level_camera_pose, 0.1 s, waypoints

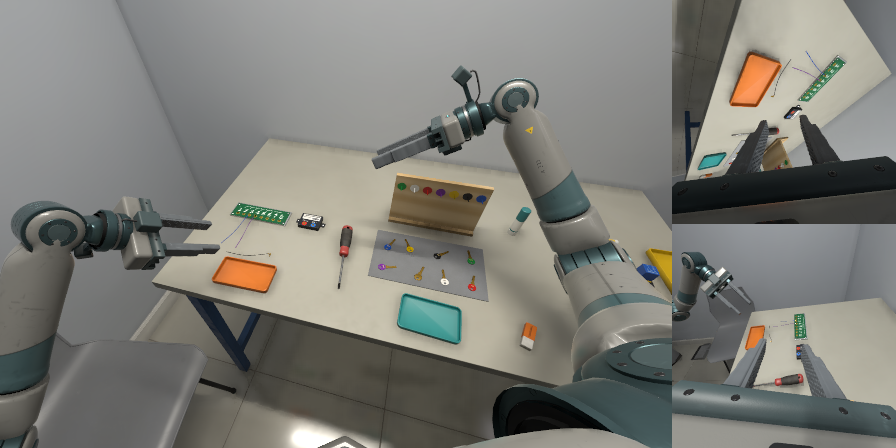R 100 358 550, -85 51 10, 28 28 92, 59. L -284 484 426, 52 67 52, -45 -30 84, 53. Camera 1443, 0 72 69, 100 0 0
R525589387415551510528528592059 L429621357552567552455470584053

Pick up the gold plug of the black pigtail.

R520591389418557502527535590052 L435626362542580543469468590044
